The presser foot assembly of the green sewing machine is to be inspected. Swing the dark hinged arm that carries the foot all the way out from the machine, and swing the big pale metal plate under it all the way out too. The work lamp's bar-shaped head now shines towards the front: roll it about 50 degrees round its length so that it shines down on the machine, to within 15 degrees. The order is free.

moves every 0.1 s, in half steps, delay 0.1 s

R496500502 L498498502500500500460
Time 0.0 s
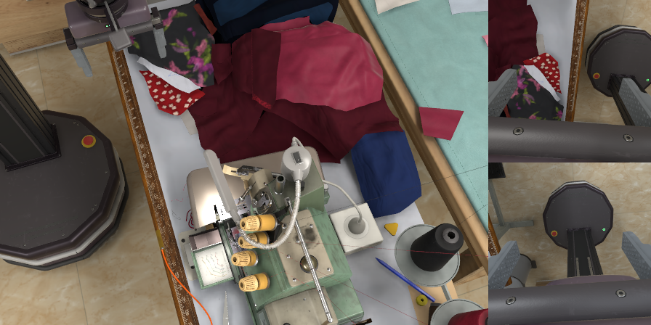C564 R361649345500600500405500468110e280573352 L449669375500600500405500468110e430592448

L504508490498498496460
L514524472492496488460
R498498500 L523542454488494482500
L533556438484490476460
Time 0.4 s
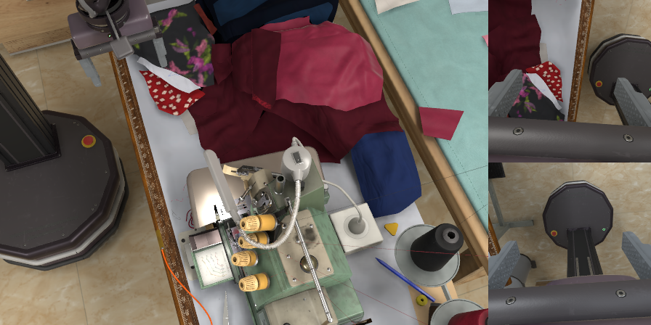C564 R360650345500600500405500468110e280573352 L451671372504600498406503467099e432593447

L537562430482488472460
L537562428482490472460
L537560428480490472460
L539560427480488472460e531512430
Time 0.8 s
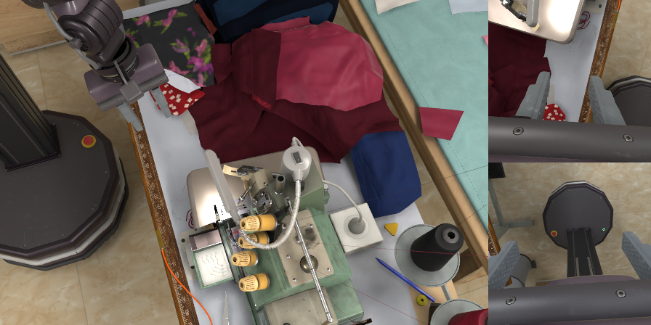C564 R361649345500600500405500468110e280573352 L461686356525596486411517457034e441597438

L539560429482490472500e527510418
L537560430484492474500e525514410
L535564432486492480500e523520406
L533566434488494486500e517524404
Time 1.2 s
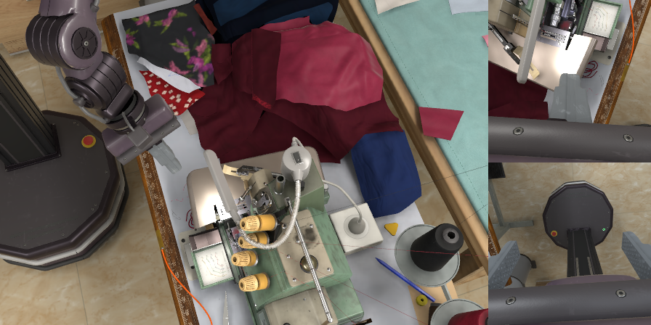C564 R361649345500600500405500468110e280573352 L469700340544587477419527448000e447600421

L533568436492498490500e509528404
L529568440496500494500e509540414
L523560448e515552438
L517546460e511544456
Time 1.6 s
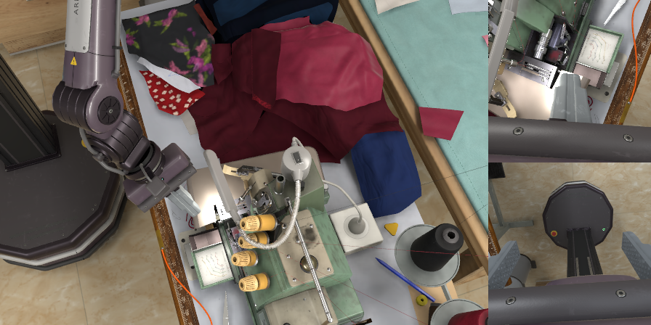C564 R361650345500600500405500468110e280573352 L476714328550583475422530445000e450606401

L510526478
L502508492
hold
hold
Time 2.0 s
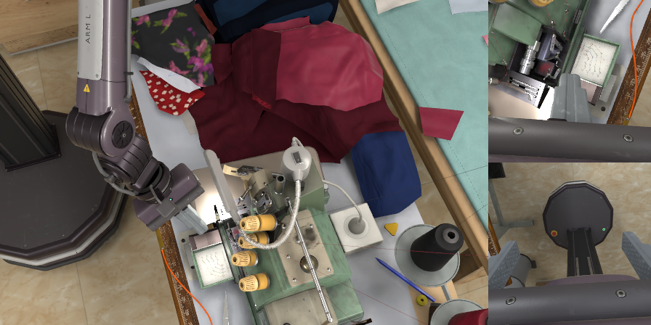C564 R361649345500600500405500468110e279573352 L479721322550583474422530445000e452612395

hold
hold
hold
L496494502
hold
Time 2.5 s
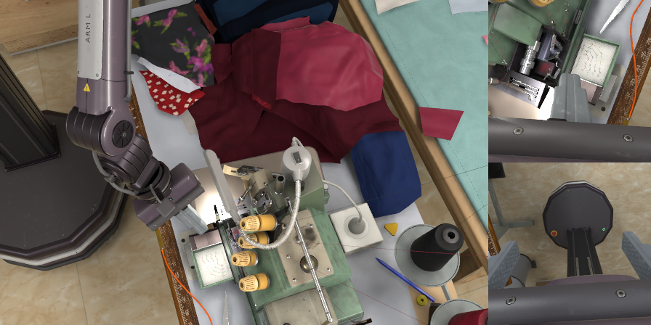C564 R361649345500600500405500468110e280573352 L479721322550583474422530445000e452612395

hold
L498498502
hold
L500502500
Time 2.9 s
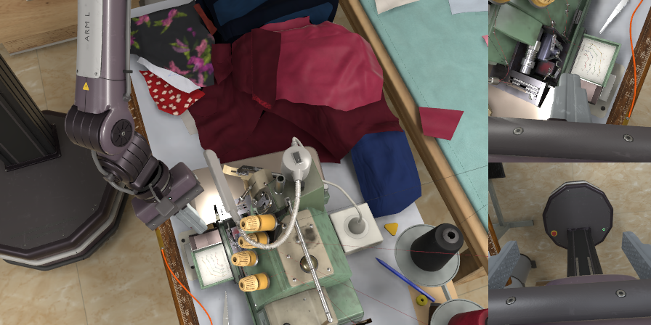C564 R361649345500600500405500468110e280573352 L479720322550583474422530445000e452612395

L506518500
L512532500
L512538504
L508534510500498498500
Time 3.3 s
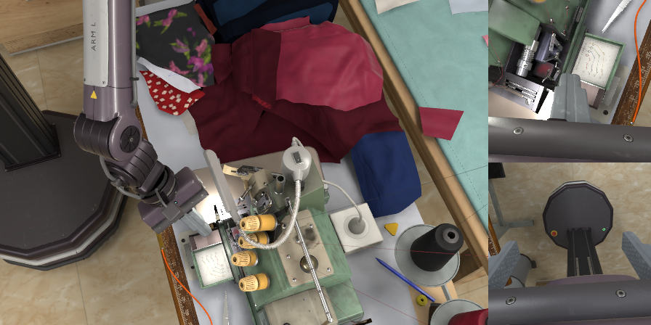C564 R361649345500600500405500468110e280573352 L481726322550583474422530445000e452614393

L496518526
L486502538500496496500
L483502556500496496500
L483502564500494496500
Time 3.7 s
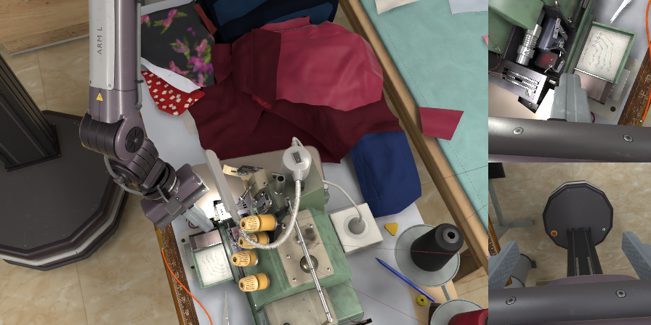C564 R361649344500600500405500468110e279572352 L480729327552582475424531443000e453616394

L487498570500492494500e506496530
L491498578500492492500e506498536
L495500582500492492500e509502546
L501500582500492492500e507502546
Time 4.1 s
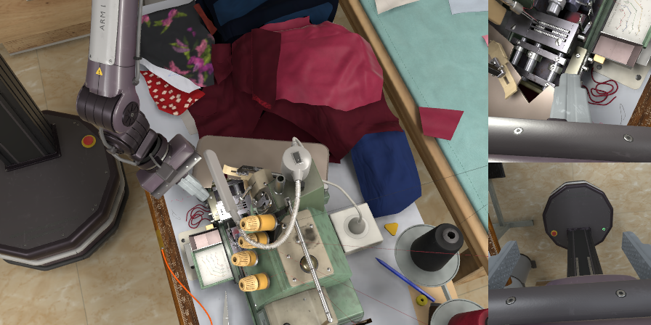C564 R361649345500600500405500468110e280572352 L478730341556579477428534440000e455616403

L507500580500492492500e503498540
L509500574500492492500
L511498558500494494500
L511498542500496496500
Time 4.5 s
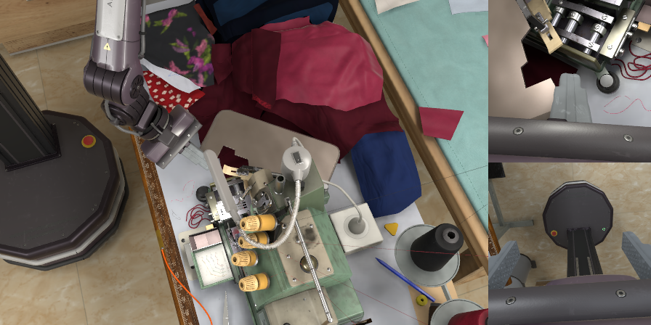C564 R361649345500600500405500468110e280573352 L480730358562576480434538436000e456615413

L510498534502496496500
L508498528
L504498518500498498500
hold
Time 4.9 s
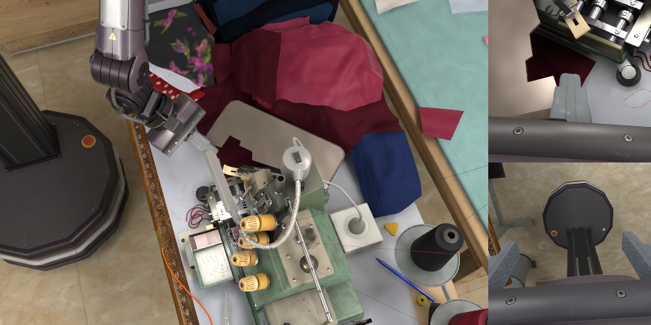C564 R361649344500600500405500468110e279573352 L482730366564574482436539434000e455613416

hold
L498494506502500500500
L488480502500504506500e488474500
L476464496500508512500e476452506
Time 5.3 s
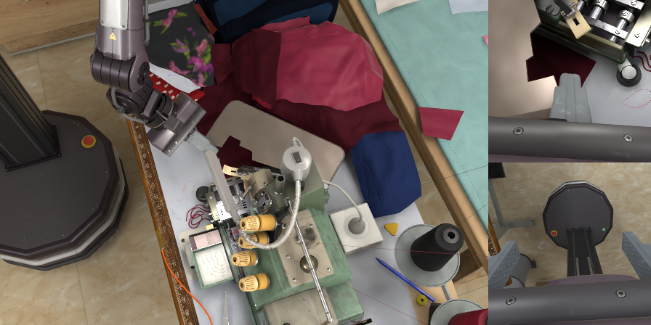C564 R361649345500600500405500468110e280573352 L482730365564575482436539434000e455612416

L476458490498512520500e468444518
L490464484496514524500e466448526
L512476480496518528500
R500500500 L528486480496518530500
